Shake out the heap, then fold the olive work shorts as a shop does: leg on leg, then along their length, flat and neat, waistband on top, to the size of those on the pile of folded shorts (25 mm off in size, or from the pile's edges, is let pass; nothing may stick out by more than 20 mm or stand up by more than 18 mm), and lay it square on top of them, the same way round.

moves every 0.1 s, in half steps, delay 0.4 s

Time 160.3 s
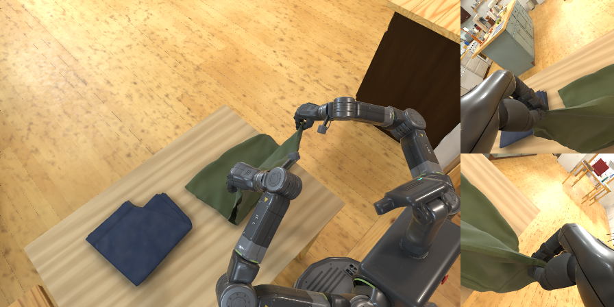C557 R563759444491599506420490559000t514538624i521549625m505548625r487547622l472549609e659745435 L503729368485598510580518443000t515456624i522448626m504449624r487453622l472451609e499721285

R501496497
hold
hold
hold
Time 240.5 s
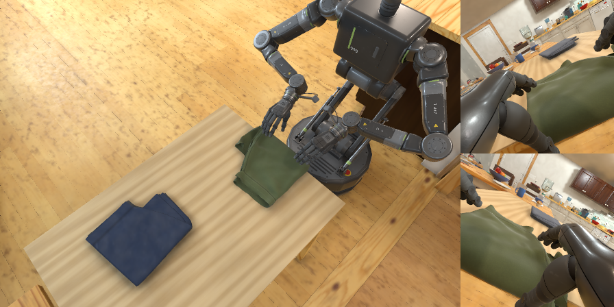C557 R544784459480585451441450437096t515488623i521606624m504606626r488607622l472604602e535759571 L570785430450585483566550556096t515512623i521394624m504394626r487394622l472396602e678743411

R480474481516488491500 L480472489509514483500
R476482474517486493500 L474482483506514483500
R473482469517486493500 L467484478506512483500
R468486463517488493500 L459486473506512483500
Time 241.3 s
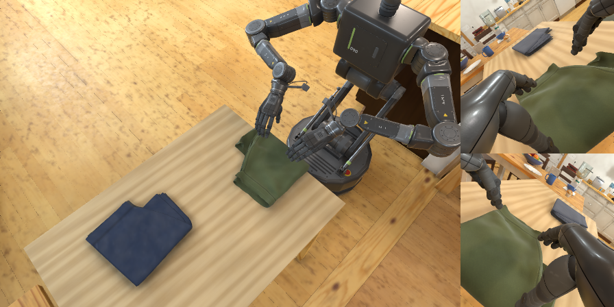C557 R536771451502596471450476417096t515488623i521606624m504607626r488607622l472604602e525741560 L561771425472596503585524547096t515512623i521394624m504394626r487393621l472396602e669723406

R475494468510494497500 L467494475502508492500
R487496485 L484496488
hold
L501498502500500500500
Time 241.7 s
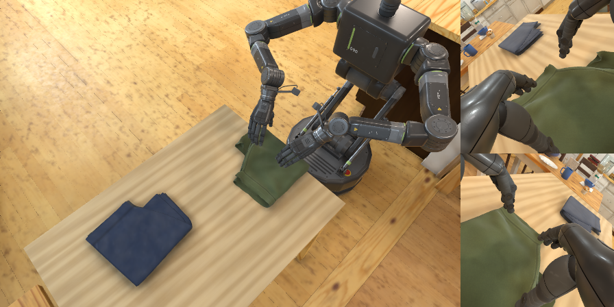C557 R528770442508598483457488410096t515488623i521606624m504607626r488607622l472604602e525734549 L551770418483598509591512539096t515512623i521394624m504394626r487393621l472396602e658716408

hold
hold
hold
hold
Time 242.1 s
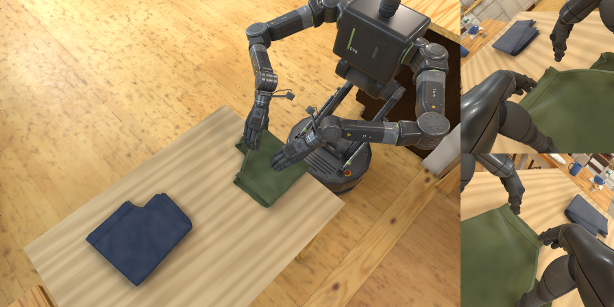C557 R526769439509599487459492409096t515488623i521606624m504607626r488607622l472604602e526734546 L548769415486599510593509536096t515512623i521394624m504394626r487393621l472396602e655716408

hold
B506502500
B518505500
L501500497 B531510500
B542513500
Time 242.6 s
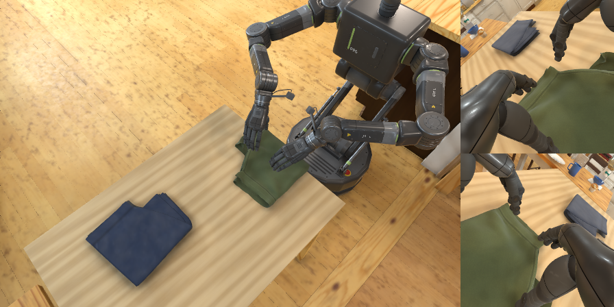C557 R526769439509599486458491409096t515488623i521606624m504607626r488607622l472604602e526734546 L548769415487599510593509536096t515512623i521394624m504394626r487393621l472396602e655716408

B547514500
B545514500
B537512500
B526508500
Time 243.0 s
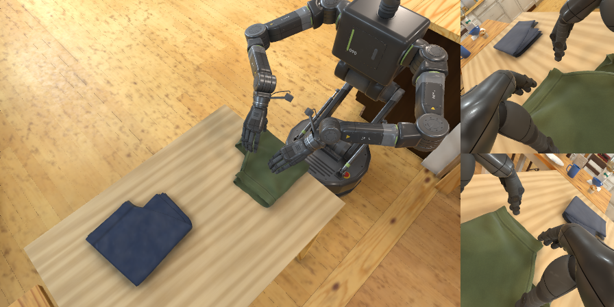C557 R521769432509599486458491410096t515488623i521606624m504607626r488607622l472604602e520734536 L544769408486599509593509536096t515512623i521394624m504394626r487393621l472396602e649716398

hold
hold
hold
hold
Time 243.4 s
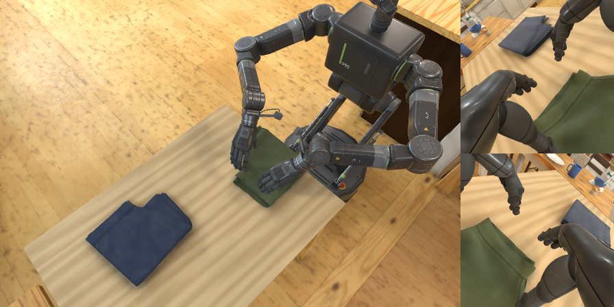C557 R512770414509599487458492409096t515488623i521606624m504607626r488607622l472604602e512734522 L534770390487599510593509537096t515512623i521394624m504394626r487393621l472396602e642715383

hold
hold
hold
hold
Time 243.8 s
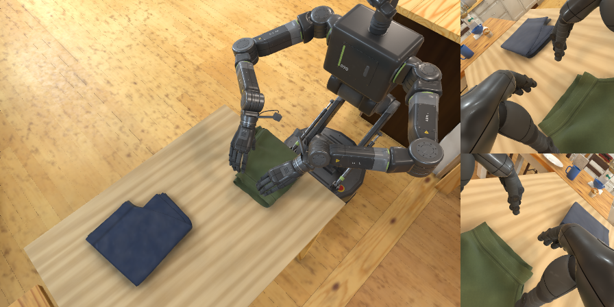C557 R512768415509599486458491410096t515488623i521606624m504607626r488607622l472604602e512734522 L534768391486599509593509536096t515512623i521394624m504394626r487393621l472396602e642716383

hold
L501498502
hold
hold
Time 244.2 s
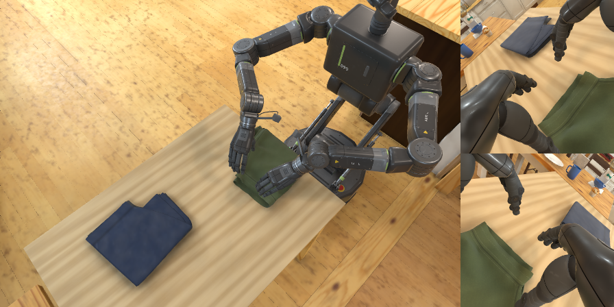C557 R511769414509599486458491409096t515488623i521606624m504607626r488607622l472604602e512734521 L534770390487599510593509537096t515512623i521394624m504394626r487393621l472396602e641716383

hold
R503498501
hold
hold
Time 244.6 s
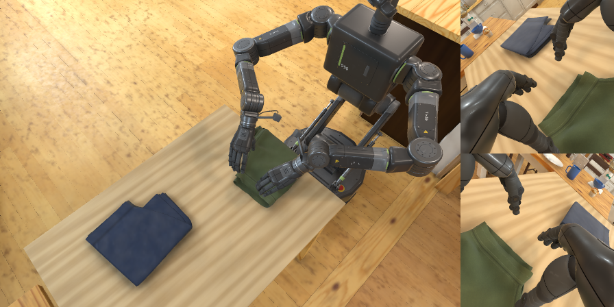C557 R511769414509599486458491409096t515488623i521606624m504607626r488607622l472604602e512734521 L534770390487599510593509537096t515512623i521394624m504394626r487393621l472396602e641716383

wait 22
R499502494502500499500t500506501i500494501m500498499r500498500l500499501 L496502498t500494502i500506502m500502500r500503500l500501501
R494508485t500512501i500488501m500492499r500492500l500495503 L490510494501500497500t500489502i500512502m500507500r500509500l500505503
R492516477504502500500t500515501i500485501m500488500r500488500l500491505 L482518489501498495500t500486501i500515501m500511500r500513500l500508504
R491520473504502500500t500513500i500487500m500487500r500489500 L480520489501498495500t500489500i500511500m500511500r500513500l500508504
R491520473504502500500t500512500i500488500m500487500r500489500l500491504 L479522487500498496500t500491499i500508499m500511499r500513500l500508504
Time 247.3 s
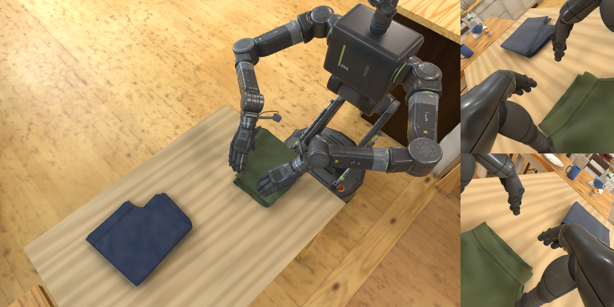C557 R511770413509599487458492409096t515489623i521605624m504606625r488607622l472604602e512734520 L534770390487599510593509536096t515511623i521395624m504394626r487394621l472396603e641716384

R492520474504502500500t500506500i500495500m500488500r500489500l501490503 L480522489500498496500t500491500i500508500m500512500r500511500l500508503
R492522477504502500500t500505500i500496500m500495500r500490500l501490502 L483524491501498495500t500495500i500504500m500510500r500506500l500510502
R493524479504502500500m500495500r500496500l500496501 L485524490501498495500t500496500i500504500m500505500r500504500
R495526482503502498500t500507500i500496500m500501500r500497500l500498500 L486524492500498496500t500497500m499500500
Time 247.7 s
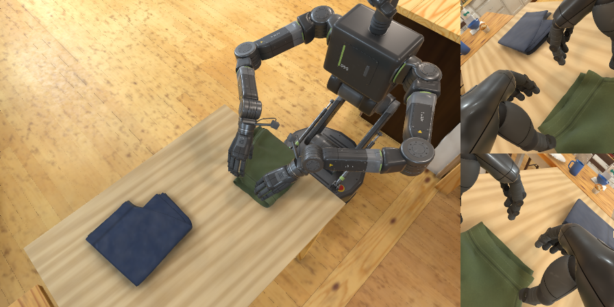C557 R509774408510599490457495410067t515507624i521587625m504591625r488593622l472595607e514734514 L529774387490599511593505537071t515496625i521411626m504408625r487410621l472405607e635718385

R496526484503500498500t500501500i500499500m500498500 L489524493500498496500t501485499i500508500m500502500
R496526489504502500500t500499500 L494526497501498495500t500498500i500502500m500501500
R499526494504502500500 L495526499t500503500i500499500
R501528497504502500500 L497526499501500497500
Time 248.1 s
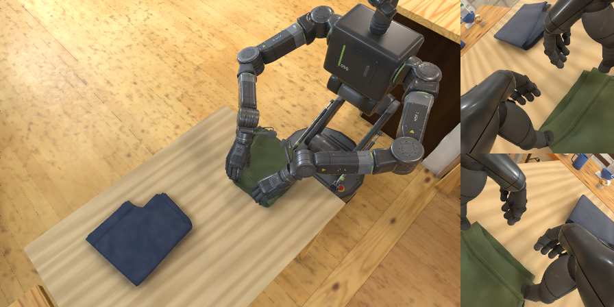C557 R508779403511599493456499410056t515512624i521582625m504584625r488584622l473586609e517735508 L526780385494599511592501539058t515489624i521417625m504416625r487417621l472416609e630721388

R500528500 L500528500499500498500t500504500
R500528500 L501528502
R501530502 L501528502e492510507
R501532502500500500500 L501530502
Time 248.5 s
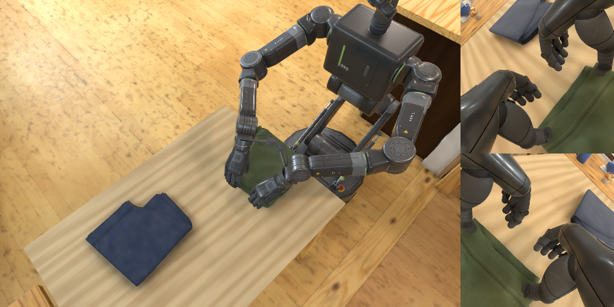C557 R507785402512599496455502411056t515512624i521582625m504583625r488583622l473585609e520737504 L525786384497599512592498539055t515488624i521418626m504417625r487417621l472416609e627724390

R501532502 L501530502
R503524501 L504526502
R501516502 L503514501
R501508502 L502506503
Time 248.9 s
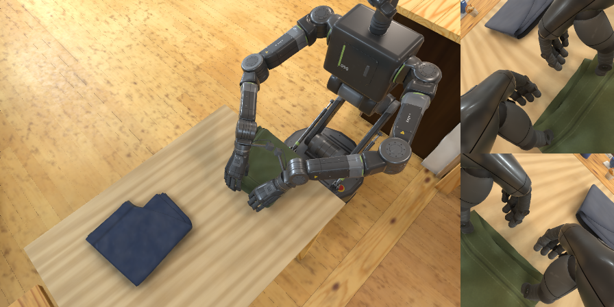C557 R507792402512599497455503411056t515511624i521582625m504583625r488583622l473585609e522740503 L525792384497599512592498539056t515489624i521418626m504417625r487417621l472416609e626726391

hold
hold
L501502502
hold
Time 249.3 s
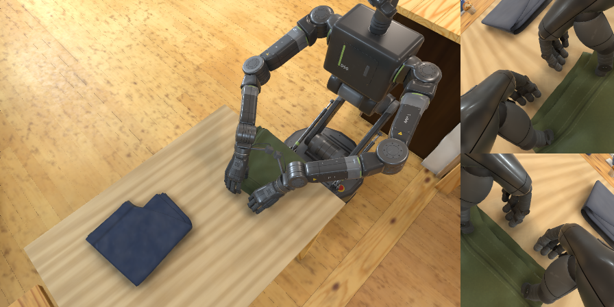C557 R507796401512599497455502411057t515511624i521582625m504583625r488583622l473585609e523742503 L525796384497599512592498539056t515489624i521418626m504417625r487417621l472416609e625728392

R502500503503500501500t500505500i500495500m500495500r500495500l500496500 L504502502501500497500t500495500i500505500m500505500r500505500l500505500
R503500505505500501500 L505502504499500494500
R506500506t500505500i500495500m500495500r500495500l500496500 L505502504499500494500t500495500i500505500m500505500r500505500l500505500
R504500507503500501500t500504500i500495500m500495500r500495500l500496500 L506502503t500495500i500505500m500505500r500505500l500505500
R505502509t500504500i500495500m500495500r500495500 L509502504i500505500m500505500r500505500l500505500
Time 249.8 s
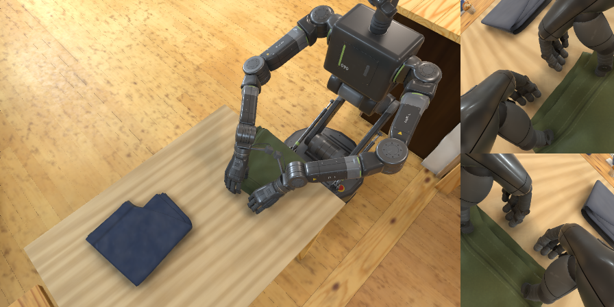C557 R507796402512599498455504411053t515513624i521580625m504580625r488580622l473582609e523741503 L525796384499599512592496539052t515487624i521420626m504420625r487420621l472418609e625728392

R505500509t500504500i500495500m500495500r500495500l500496500 L509502504t500496500i500506500m500505500r500505500l500505500
R505500509t500504500i500495500m500495500r500494500l500496500 L509502504t500496500i500506500m500505500r500504500l500505500
R504500507t500504500i500495500m500496500r500494500l500496500 L509502504t500496500i500506500m500505500r500504500l501505500
R504500507t500504500i500495500m500495500r500494500l500496500 L509502504t500496500i500506500m500505500r500504500l501505500
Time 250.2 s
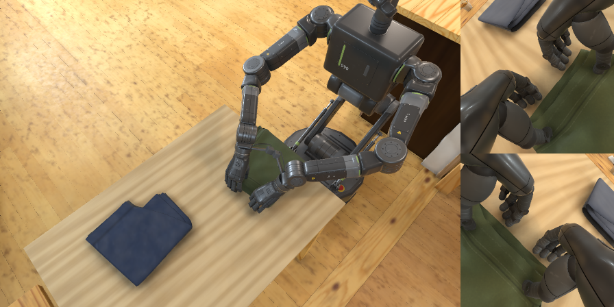C557 R507796403511599500455505411043t515517624i521574625m504575625r488575622l473578609e523741503 L526796385501599512592495539043t515483624i521426626m504425625r488425621l472424609e625728392

R505500509t500504500i500495500m500495500r500494500l500496500 L509502504t500496500i500506500m500505500r500504500l500505500
R503502510t500504500i500495500m500495500r500494500l500496500e493498508 L509502504t500496500i500506500m500505500r500504500l500505500
R503502510t500504500i500495500m500495500r500494500l500495500 L509502504t500496500i500506500m500505500r500504500l500505500
R505500509t500503500i500495500m500495500r500494499l500495500 L509502504t500496500i500506500m500505500r500504500l500505500
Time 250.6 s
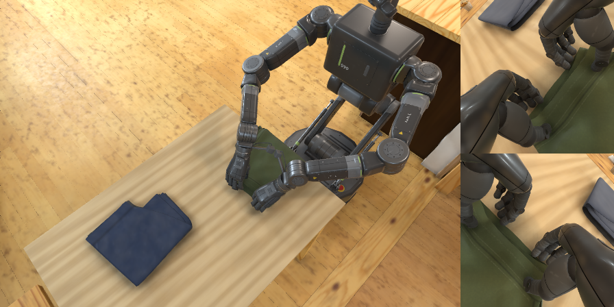C557 R508796404511599500455505411033t515522624i521568625m504570625r488568622l473573609e522741504 L527796385501599512592495539031t515478624i521433626m504431625r488430621l473430609e626728391

R505502509t500503500i500494500m500495500r500494499l500495500 L509502504i500506500m500506500r500504500l500505500
R503502510t500504501i500494500m500495500r500494500l500495500 L509502504t500496500i500507499m500506499r500504500l500505500
R503502510i500493500m500494500l500494500 L511502503t500496500i500507499m500506499r500504500l500505500
R503502510t500504500i500493499m500494499r500495500l500494500 L511502503t500496500i500507499m500506499r500504500l500505500
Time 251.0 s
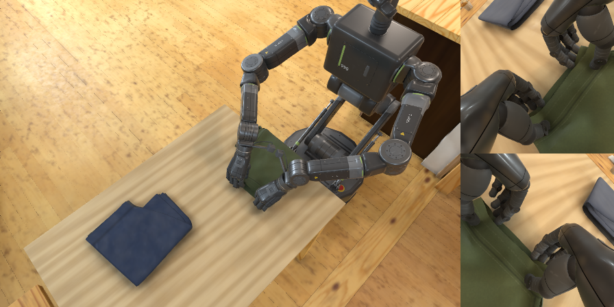C557 R509796405511599500455505411023t515526624i521563626m504564625r488560622l473568609e521741506 L528796386501599512592495539020t515474624i521440626m504436626r488435621l472436609e627727390

R504502511t499506499i500492499m500494499r500494500l500494500 L511504503t500495500i500506499r500504500l500506500
R504504511t499507499i500492499m500494499r500494500l500494500 L511504503i500507499m500505500r500504500l500506500
R502504512t499506500i500492499m500494500r500494499l500494500 L511504503t499495500i499507498m500505500r500504500l500506500
Rt499501500i500497499m500494500r500495499l500494500 L511504503t499494500i499507498m500506500r500505500l501505500
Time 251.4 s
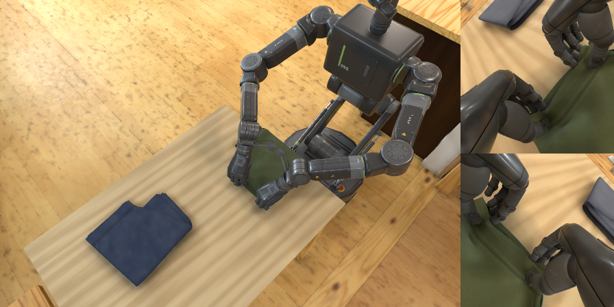C557 R509796406511599500456505411014t516530625i521558626m504559626r488555622l472561610e520741507 L529796386500599512592495539012t515470624i522445626m504442625r488440621l472442609e628727390

Rm500493499l500494500 Lt499494500i499504499m500507499r500505500
Rm500492498 Lt499492499m500507499r500505500
Rt499513497i499491497m500495497 Lt499495499m500503499r500506500
Rt501530489i498483493m501492495 Lt501479493i498513495m501508496
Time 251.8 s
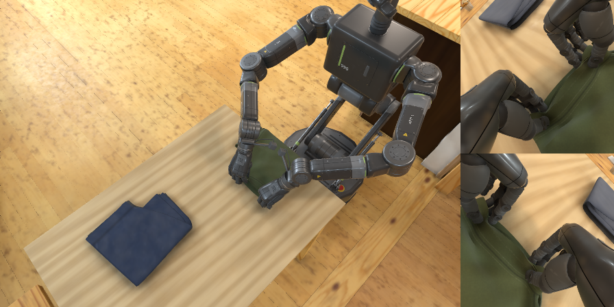C557 R510795407512599499456505411008t516531625i521554627m504555627r488549622l472553610e519741508 L530795387500599512592495539006t516468625i522448626m504445626r488445621l472450610e630727389

R499504507t504544478i497476488m501488492 Lt503464483i497521490m501512493
Rt505547474i495474486m501486492 Lt505455474i497527486m501515492
Ri493477488 Lm501515492
Ri495473486
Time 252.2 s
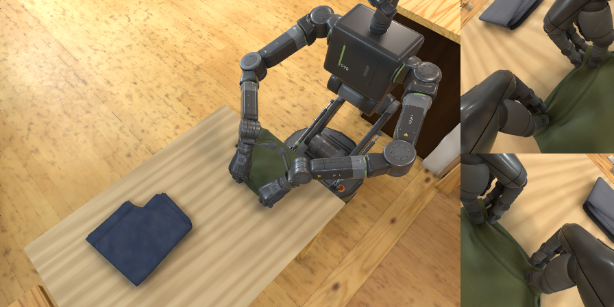C557 R510795407512599500456505411005t517532625i522550626m504552626r488548622l472549610e519742508 L530795387500599512592495539001t516464625i521449626m504447627r487452622l473451609e630727389

R496506505i495472485
Rm499485492
hold
R496502505 L503500498501498497500
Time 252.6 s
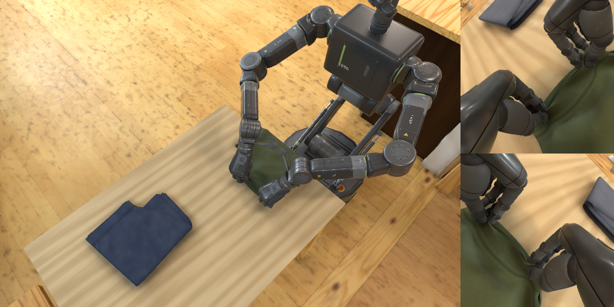C557 R510795407512599500455505411001t518537624i522552626m506552626r488547622l472549610e519742508 L531795387500599512592495539000t517462625i521448626m505449626r487453622l473451609e630727389

R496496505503500498500 L504494500501498495500
R496488505 L504488500501500495500
R499480505505500497500 L506480499502500496500
R499472507505500497500 L506472499504500495500e497480499
R501468506504500495500 L505470501504500495500
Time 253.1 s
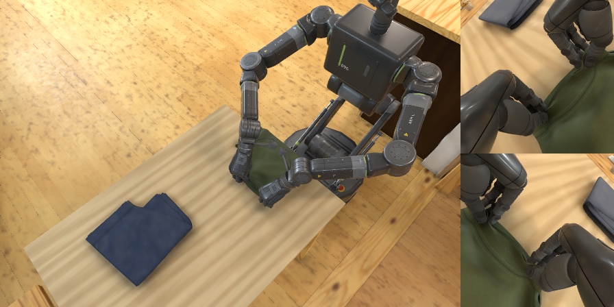C557 R510795407512599500456505411000t517537624i522552626m502551626r488547622l472549610e519741508 L531795387501599513592494540000t517462624i521448626m505449626r487453622l473451609e629727389

R501466506504500495500 L504468502505500493500
R501468506506500494500 L506468503505500493500i496528485
R502466508508500493500 L507464505505500493500
R504464507508500493500 L508464507506500494500
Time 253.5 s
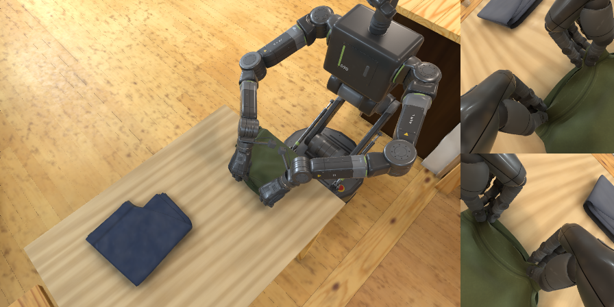C557 R510791408515599503456509411000t517537624i522553626m502550626r488547622l472549610e519739507 L531791387504599515591490539000t516461624i521448626m505452625r487453622l473451609e629724389

R505466509506500494500 L507468505506500494500
R505474509 L507478505504500495500
R501484506502500499500 L505486504
hold
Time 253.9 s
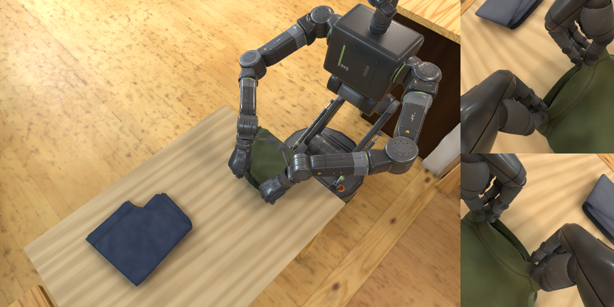C557 R511785409519598507457515411000t517537624i522553626m502550626r488547622l472549610e518736506 L532785388509598519591485539000t517461624i522448626m505453624r487453622l473451609e629721389

hold
hold
R504484507 L506484503
R510470513 L512472509
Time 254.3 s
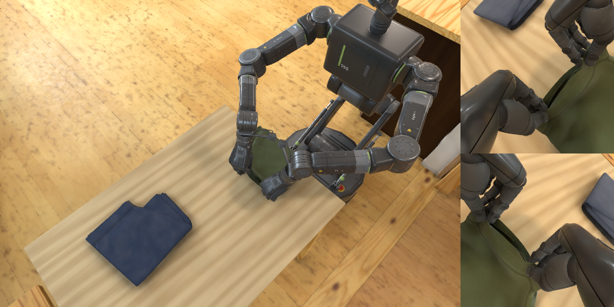C557 R512781410521597509457518411000t517537624i522553626m502550626r488547622l472549610e518734506 L533781389511597521590482538000t517461624i522448626m505453624r487453622l473451609e629719389

R514456517 L518456515
R517450522e486476515 L523452519
R520448523 L525448520
R521448525 L526450522e520468491
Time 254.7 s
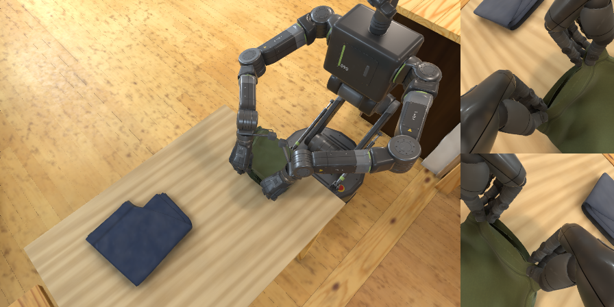C557 R513779410521597509457518411000t517537624i522553626m502550626r488547622l472549610e517733507 L534779390511597521590481538000t517461624i522448626m505453624r487453622l473451609e630718388

R524450526502500499500 L526450522
R525448527 L527452524
R526452529499500503500 L528452525498500501500
R527452531498500504500 L529452527497500502500
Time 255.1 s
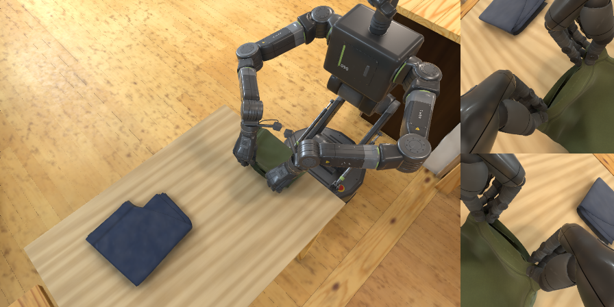C557 R517770414521597509457517411000t517537624i522553626m502550626r488547622l472549610e515729510 L538770394511597521590482539000t517461624i522448626m505453624r487453622l473451609e634713386

R529454532496500505500 L533454530496500505500
R530454533496500505500 L534456531496500505500
R531456535494500506500 L536458530494500506500
R531458535494500506500 L536460530494500506500
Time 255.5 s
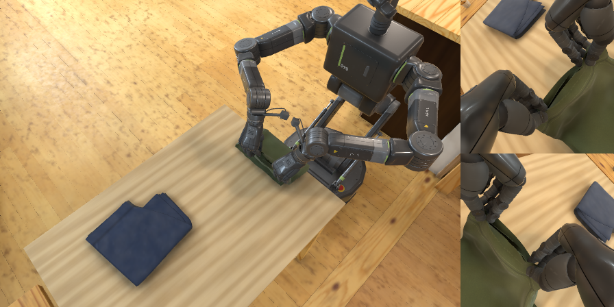C557 R523760420520598508457516411000t517537624i522553626m502550626r488547622l472549610e512726514 L544759400509598519591483539000t517461624i522448626m505453624r487453622l473451609e639707384

R533462534495500507500 L535464533494500506500e526476497
R534466536497500506500t504542476e492482518 L536466535496500505500e527476499
R536468539494500506500e493482520 L539468536494500506500
R539470540494500506500 L541470536494500506500
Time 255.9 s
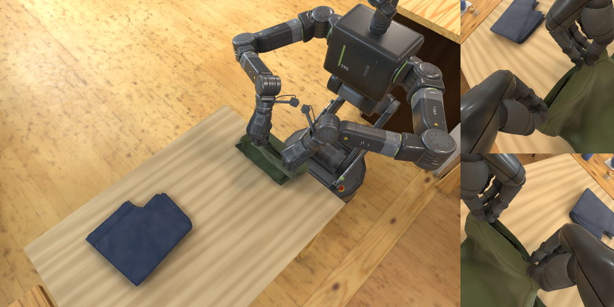C557 R529753426516599504456511411000t517537624i522553626m502550626r488547622l472549610e510724519 L550752405506599516591488539000t517461624i522448626m505453624r487453622l473451609e646703383

R539474540495500507500 L542476538494500506500
R539476540495500507500 L541478539492500507500
R534480536494500506500 L538482534492500507500
R528488530494500506500 L530488529494500506500
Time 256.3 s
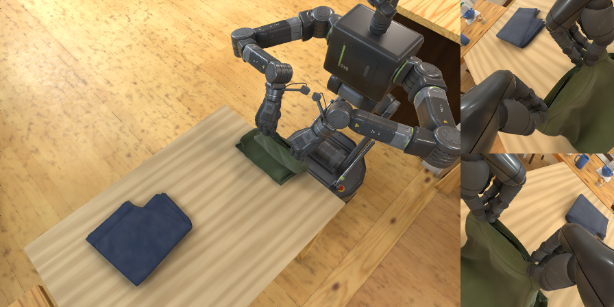C557 R536747432512599500456505411000t517538624i522553627m502551626r488547622l472549610e509721523 L557747412501599512592494540000t517461624i522448626m505453624r487453622l473451609e651699382

R523502524496500505500m503486492 L525502523496500505500
R518516520498500504500 L520518519
R512526514 L514528513
R508532509 L508534507e502508499
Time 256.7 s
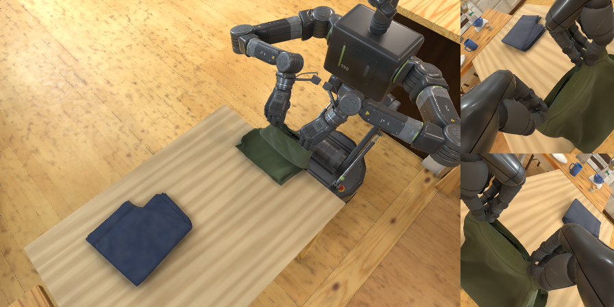C557 R543743439507600495455499411000t517538624i522554627m502551626r488547622l472549610e508720526 L564743418497600507592500540000t517461624i522448626m505453624r487453622l473451609e656698382

R503534505502500499500 L505536504502500499500e499514498
R499534503502500496500 L503536501502500496500e496518498
R498538501504500495500 L500538500504500495500e495518499
R497536499504500495500 L499536498504500495500e495518499
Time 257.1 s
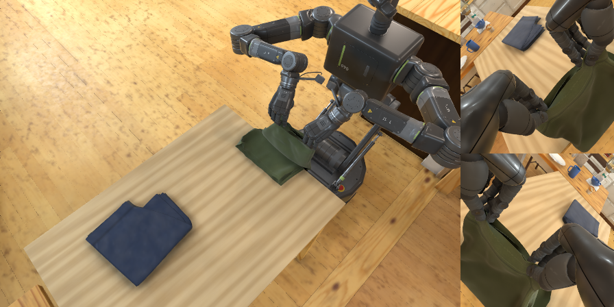C557 R545749441506600494455498411000t517538624i522554627m502551626r488547622l472549610e508723528 L567749421496600507592501540000t517461624i522448626m505453624r487453622l473451609e657700381

R497538499505500497500 L499540498504500495500e495520499
R496542500507500496500 L498544497504500495500
R494530497 L495532496502500496500
R497526499502500496500 L499526498502500496500
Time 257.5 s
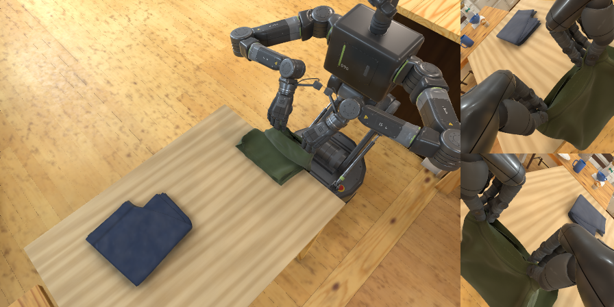C557 R545757441509600497455502410000t517538624i522554627m502551626r488547622l472549610e509726529 L567757421499600509592497540000t517461624i522448626m505453624r487453622l473451609e656703381

R498514501 L500514500
hold
hold
L502498499
